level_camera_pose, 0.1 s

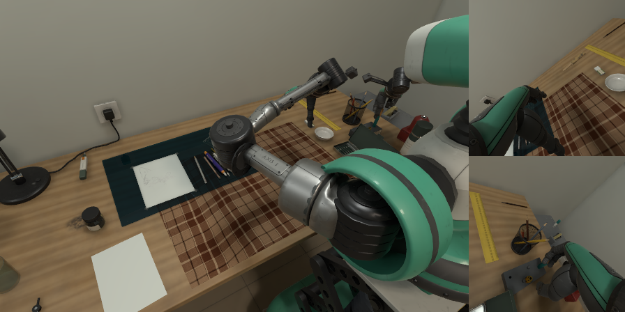R 585 604 911, 0 100 1, 43 -1 90, 38, tips 15 20 124, 24 73 125, 6 73 125, -10 40 66, -22 39 59. L 222 510 748, 0 100 0, 48 0 -88, 96, tips 15 12 123, 21 -106 124, 4 -106 125, -13 -107 122, -28 -104 102. Base. Camera 738, 1 68 73, 100 -1 0
R646651478500600501543499590038t500500500i500500500m500500500r500500500l500500500 L555627437500600500548500412096t500500500i500500500m500500500r500500500l500500500 B500500500

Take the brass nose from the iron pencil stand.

R646660478499600501544500590036t500504499i500497499m500497499r500500498l501500499 L556628437500600500547500412096
